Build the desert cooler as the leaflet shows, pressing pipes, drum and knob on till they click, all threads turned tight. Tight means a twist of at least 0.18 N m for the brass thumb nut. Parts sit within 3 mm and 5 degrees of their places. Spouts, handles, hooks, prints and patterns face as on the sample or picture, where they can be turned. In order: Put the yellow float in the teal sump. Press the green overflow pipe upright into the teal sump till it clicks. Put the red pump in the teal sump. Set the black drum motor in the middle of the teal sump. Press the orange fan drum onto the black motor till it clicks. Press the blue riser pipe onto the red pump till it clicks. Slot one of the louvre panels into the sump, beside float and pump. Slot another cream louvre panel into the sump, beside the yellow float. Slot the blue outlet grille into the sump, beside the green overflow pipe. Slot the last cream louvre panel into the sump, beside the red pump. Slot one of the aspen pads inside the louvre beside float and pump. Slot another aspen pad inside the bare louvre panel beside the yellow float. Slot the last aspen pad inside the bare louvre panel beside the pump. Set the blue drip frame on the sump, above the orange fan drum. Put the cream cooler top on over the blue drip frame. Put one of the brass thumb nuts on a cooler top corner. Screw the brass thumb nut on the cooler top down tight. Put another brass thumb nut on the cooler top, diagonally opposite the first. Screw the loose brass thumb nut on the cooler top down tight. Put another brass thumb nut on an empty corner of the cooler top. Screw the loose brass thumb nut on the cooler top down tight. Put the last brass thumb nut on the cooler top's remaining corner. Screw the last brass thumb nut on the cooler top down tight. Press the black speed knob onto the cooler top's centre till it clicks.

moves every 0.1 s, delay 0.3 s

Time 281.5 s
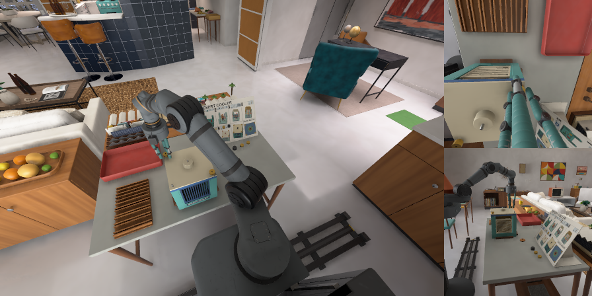C548 R427660384500600500403500524036e472572348

R500500500500489500500
hold
hold
R500500500500523500464
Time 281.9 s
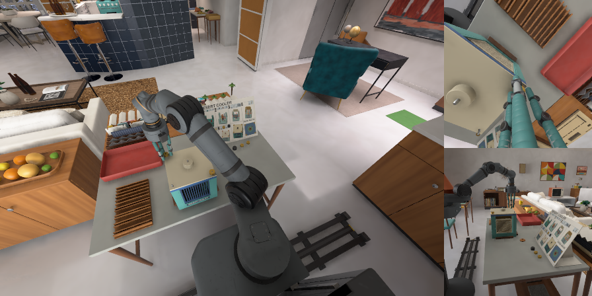C548 R427660383500600500403500475036e472572348

R500500500500546500500
R500500500500555500500
R500500500500555500500
R500500499499555499500e500502500
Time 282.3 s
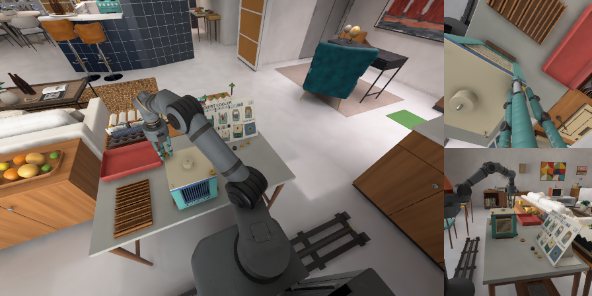C548 R427660383500600500400500509032e472572348

R500500499499555499500
R501500500499555500500
R501500500500556500500
R501500500500555500500
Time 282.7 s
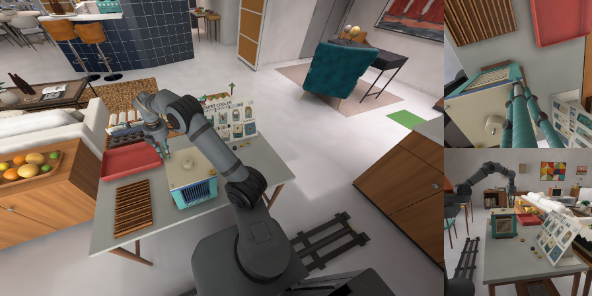C548 R427660383500600500439500579025e471572348

R501500499499555500500
R501500499499555499500
R501500499499555500500
R501500499499555500500e501501501
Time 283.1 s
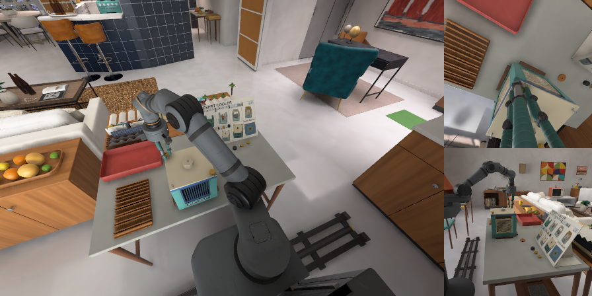C548 R427660384500600500519500598025e471571347

R501500499499555500500
R501500499499555500500
R501500499499555500500
R501500499499555500500
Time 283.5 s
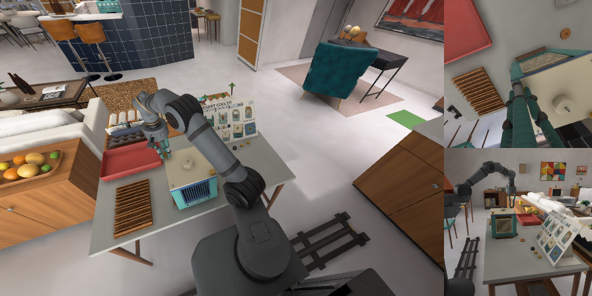C548 R427660384500600501585500552025e471571347

R501500499499555500500
R501500499499555500500
R501500499499555500500
R501499499499555500500e502501501
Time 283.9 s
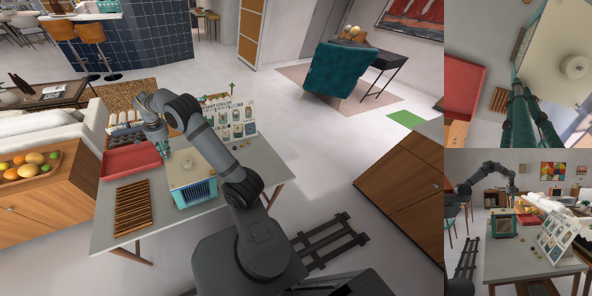C548 R427660384500600501596500472025e471570347

R501499499499555500500
R501499499499555500500
R501499499499555500500
R501499499499555500500
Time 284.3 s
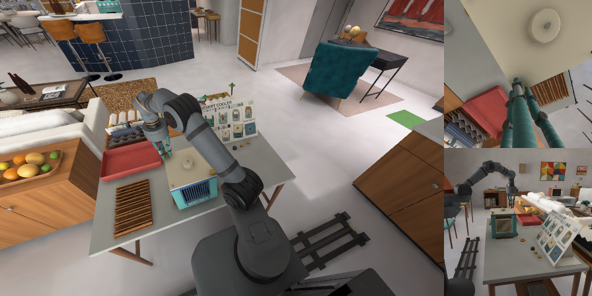C548 R427660384500600501544500410025e470570347

R500499499499555500500
R500499499499555500500
R500499499499551500500
R500499499499532501500
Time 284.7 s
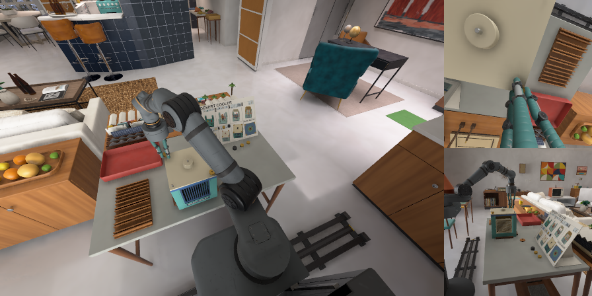C548 R427660384501600500463501407025e470570346

hold
hold
R500499499500500500500
hold
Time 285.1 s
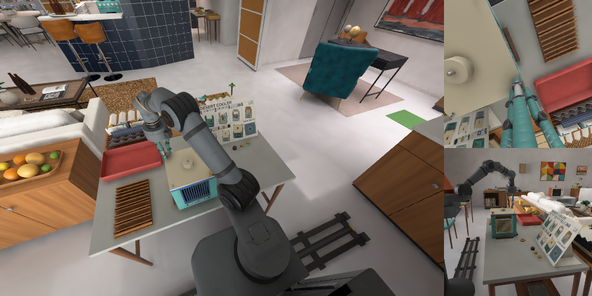C548 R427660383500600500423500436025e469569346

hold
R500499499500476500511
R500499499500453500500
R500499499500446501500
R500500501500445501500
R501501501500445500500
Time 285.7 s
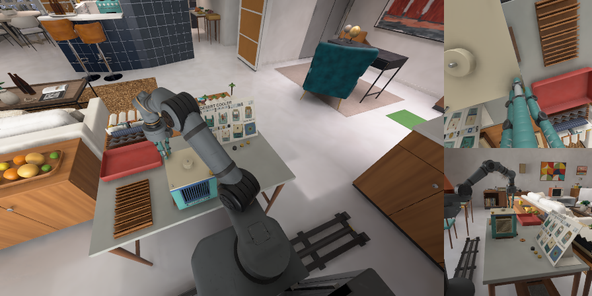C548 R427660383500600500450500414029e469569346

R500500500500444500500
R500500500500445500500
R500500500500445501500
R500500500500445501500
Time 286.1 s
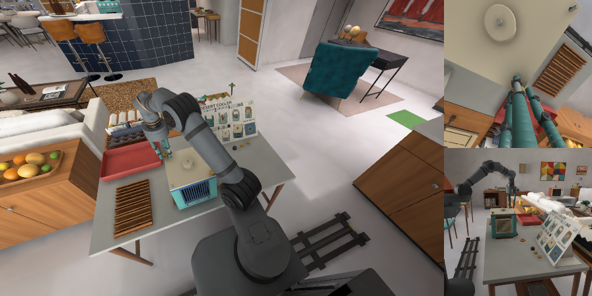C548 R427660383500600500530500405036e470570347

R500500500501445501500
R500500500501445500500e503504501
R500499500500445500500
R500500501499445500500
